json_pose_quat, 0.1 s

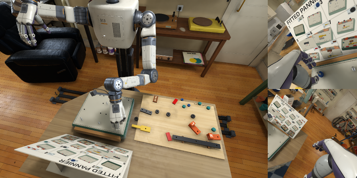R 408 -265 451, 0 0 -100, 100 0 0, 96, tips 15 -12 123, 21 106 124, 4 106 125, -13 107 122, -28 104 102. L 639 156 126, 6 1 -100, -94 -34 -6, 27, tips 14 -25 124, 24 -67 125, 6 -67 125, -10 -41 60, -22 -40 54. Base. Camera 889 312 772, -61 -14 -78, -21 98 -1
{"right": {"position": [0.408, -0.265, 0.451], "rotation": [0.000, -0.707, -0.707, 0.000], "gripper": 0.096, "thumb": [0.015, -0.012, 0.123], "index": [0.021, 0.106, 0.124], "middle": [0.004, 0.106, 0.125], "ring": [-0.013, 0.107, 0.122], "little": [-0.028, 0.104, 0.102]}, "left": {"position": [0.639, 0.156, 0.126], "rotation": [0.024, -0.819, 0.573, -0.022], "gripper": 0.027, "thumb": [0.014, -0.025, 0.124], "index": [0.024, -0.067, 0.125], "middle": [0.006, -0.067, 0.125], "ring": [-0.010, -0.041, 0.060], "little": [-0.022, -0.040, 0.054]}, "base": [0.000, 0.000, 0.000]}

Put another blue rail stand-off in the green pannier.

{"right": {"position": [0.408, -0.265, 0.450]}, "left": {"position": [0.639, 0.156, 0.136], "rotation": [0.024, -0.819, 0.573, -0.021], "thumb": [0.015, -0.026, 0.124], "index": [0.024, -0.068, 0.125], "middle": [0.006, -0.068, 0.125], "ring": [-0.010, -0.042, 0.062], "little": [-0.021, -0.039, 0.057]}}
